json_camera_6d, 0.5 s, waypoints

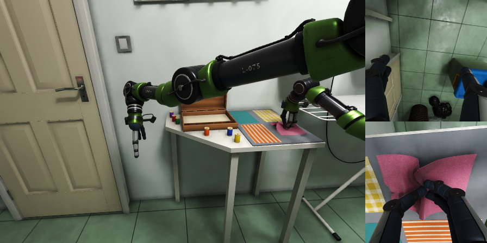R 556 22 922, 4 92 39, 7 38 -92, 0, tips 0 -7 144, 12 4 146, -12 3 146. L -191 103 761, 4 92 38, 7 38 -92, 126, tips 0 75 145, 12 -74 147, -12 -74 147. Base. Camera 1200, -4 -92 -39
{"right": {"position": [0.556, 0.022, 0.922], "rotation": [0.997, -0.063, 0.052, 0.072, 0.383, -0.921], "gripper": 0.000, "thumb": [0.000, -0.007, 0.144], "index": [0.012, 0.004, 0.146], "middle": [-0.012, 0.003, 0.146]}, "left": {"position": [-0.191, 0.103, 0.761], "rotation": [0.997, -0.064, 0.049, 0.070, 0.381, -0.922], "gripper": 0.126, "thumb": [0.000, 0.075, 0.145], "index": [0.012, -0.074, 0.147], "middle": [-0.012, -0.074, 0.147]}, "base": [0.000, 0.000, 0.000]}

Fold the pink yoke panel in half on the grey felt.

{"right": {"position": [0.555, 0.007, 0.916], "rotation": [0.997, -0.063, 0.052, 0.072, 0.381, -0.922], "gripper": 0.000, "thumb": [0.000, 0.021, 0.127], "index": [0.012, -0.019, 0.133], "middle": [-0.012, -0.018, 0.133]}, "left": {"position": [-0.191, 0.103, 0.761], "rotation": [0.997, -0.064, 0.049, 0.070, 0.381, -0.922], "gripper": 0.126, "thumb": [0.000, 0.075, 0.145], "index": [0.012, -0.074, 0.147], "middle": [-0.012, -0.074, 0.147]}, "base": [0.000, 0.000, 0.000]}
